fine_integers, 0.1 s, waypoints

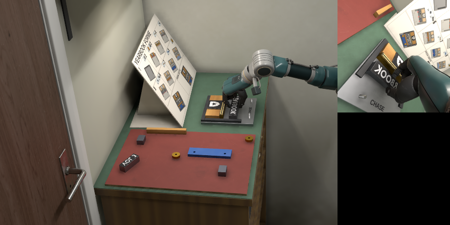R 430 -392 35, -4 -29 -96, 99 -13 0, 12, tips 16 28 124, 16 64 125, 7 45 62, -10 43 56, -22 42 51. Base. Camera 475 1349 1096, 9 -85 -52, -99 -6 -9
43046,-39194,3487,21969,19310,-3341,1177,1590,2789,12410,1592,6423,12515,669,4508,6213,-1046,4260,5580,-2194,4171,5082,0,0,0

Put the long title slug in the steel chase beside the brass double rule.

43016,-39187,3348,21975,19324,-3368,1177,1581,2756,12402,1592,6523,12515,670,4514,6210,-975,4213,5613,-2152,4168,5083,81,-17,2
